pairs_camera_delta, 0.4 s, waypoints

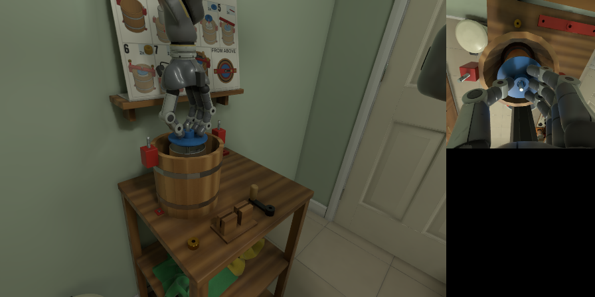R -96 -54 590, -3 89 46, 67 -33 66, 27, tips 0 -25 175, 30 20 177, 0 26 178, -30 20 176. Base. Camera 438, 5 -90 -42

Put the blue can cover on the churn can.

position x=-1 y=+9 z=+4 rotation rx=+0.0 ry=+0.2 rz=-0.4 grip=-15 thumb thumb_x=+0 thumb_y=+6 thumb_z=-2 index index_x=+0 index_y=+0 index_z=+0 middle middle_x=+0 middle_y=-9 middle_z=-3 ring ring_x=+0 ring_y=+0 ring_z=+0 | base forward=+1 left=+0 turn_left=+0.0
